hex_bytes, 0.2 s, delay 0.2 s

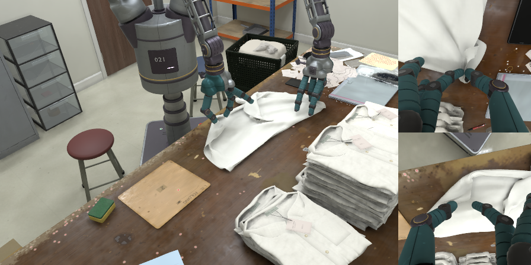R 0 993 1456, 3 100 -1, 81 -2 59, 42, tips 0 -36 232, 37 165 206, 0 34 235, -37 164 206. L 485 1037 1602, -2 100 -3, 63 4 77, 0, tips 0 15 232, 37 -124 232, 0 -13 236, -37 -125 232. Camera 1851, -6 60 80, 99 10 0

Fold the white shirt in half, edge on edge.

800800800800800800CB18008008008008008008008008008008008007CD8457FB800800800FFF800800800800800800800800800800800800
